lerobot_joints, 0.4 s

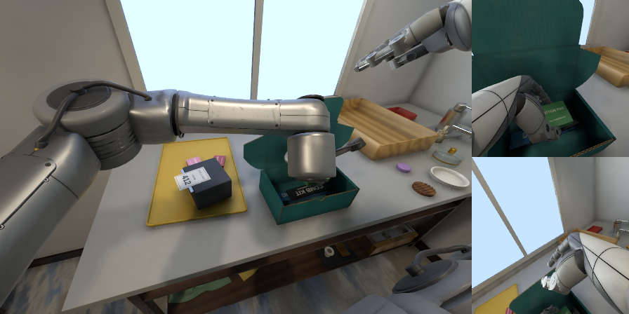R joints 11 89 58 123 -96 105 -78, 401 -413 382, 64 42 -64, 54 -84 0, 12, tips 15 30 134, 16 71 135, 7 47 80, -11 44 72. L joints 107 -1 -74 86 -125 69 -57, 410 -384 95, -6 -52 -85, -99 12 0, 32, tips 13 -18 134, 17 -84 135, 7 -49 68, -11 -47 60. Torso joints 551. Base. Head -22 38. Camera 133 -37 462, 73 -30 -62, -38 -92 0
{"right_j1.pos": 10.9, "right_j2.pos": 89.1, "right_j3.pos": 57.5, "right_j4.pos": 123.4, "right_j5.pos": -96.2, "right_j6.pos": 105.1, "right_j7.pos": -78.1, "right_grip.pos": 12, "right_thumb_x.pos": 15.2, "right_thumb_y.pos": 30.5, "right_thumb_z.pos": 134.3, "right_index_x.pos": 16.3, "right_index_y.pos": 71.1, "right_index_z.pos": 135.3, "right_middle_x.pos": 7.1, "right_middle_y.pos": 47.1, "right_middle_z.pos": 80.5, "right_ring_x.pos": -11.0, "right_ring_y.pos": 43.6, "right_ring_z.pos": 71.5, "left_j1.pos": 107.4, "left_j2.pos": -0.6, "left_j3.pos": -74.0, "left_j4.pos": 86.3, "left_j5.pos": -125.3, "left_j6.pos": 68.8, "left_j7.pos": -56.9, "left_grip.pos": 31, "left_thumb_x.pos": 13.2, "left_thumb_y.pos": -17.9, "left_thumb_z.pos": 133.8, "left_index_x.pos": 16.6, "left_index_y.pos": -83.6, "left_index_z.pos": 135.4, "left_middle_x.pos": 6.5, "left_middle_y.pos": -48.8, "left_middle_z.pos": 67.8, "left_ring_x.pos": -10.7, "left_ring_y.pos": -46.6, "left_ring_z.pos": 60.3, "t1.pos": 550.8, "forward.pos": 0.0, "left.pos": 0.0, "turn_left.pos": 0.0, "pan.pos": -22.5, "tilt.pos": 38.1}

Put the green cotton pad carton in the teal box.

{"right_j1.pos": 10.9, "right_j2.pos": 89.1, "right_j3.pos": 57.6, "right_j4.pos": 123.4, "right_j5.pos": -96.2, "right_j6.pos": 105.1, "right_j7.pos": -78.2, "right_grip.pos": 12, "right_thumb_x.pos": 15.9, "right_thumb_y.pos": 30.2, "right_thumb_z.pos": 134.4, "right_index_x.pos": 16.3, "right_index_y.pos": 71.3, "right_index_z.pos": 135.6, "right_middle_x.pos": 7.0, "right_middle_y.pos": 47.0, "right_middle_z.pos": 80.1, "right_ring_x.pos": -10.9, "right_ring_y.pos": 43.5, "right_ring_z.pos": 71.2, "left_j1.pos": 106.3, "left_j2.pos": -1.9, "left_j3.pos": -80.0, "left_j4.pos": 86.7, "left_j5.pos": -128.2, "left_j6.pos": 64.9, "left_j7.pos": -52.3, "left_grip.pos": 16, "left_thumb_x.pos": 11.2, "left_thumb_y.pos": -29.8, "left_thumb_z.pos": 131.9, "left_index_x.pos": 17.1, "left_index_y.pos": -72.8, "left_index_z.pos": 133.4, "left_middle_x.pos": 6.5, "left_middle_y.pos": -48.0, "left_middle_z.pos": 68.4, "left_ring_x.pos": -10.7, "left_ring_y.pos": -46.0, "left_ring_z.pos": 60.4, "t1.pos": 550.8, "forward.pos": 0.0, "left.pos": 0.0, "turn_left.pos": 0.0, "pan.pos": -22.4, "tilt.pos": 38.1}
